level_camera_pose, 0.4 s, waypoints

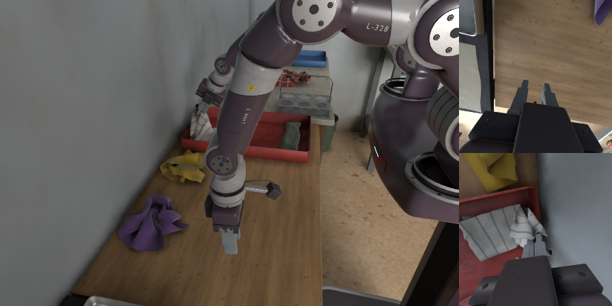R -112 520 1078, -44 87 23, -86 -48 16, 4. L -3 535 475, 5 100 -1, 17 0 99, 31. Base. Camera 1419, -1 55 84, 100 2 0
R472630519456587523414452516004 L499634369505600499517500599031 B500500500

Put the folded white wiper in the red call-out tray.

R488641517467592519409463518006
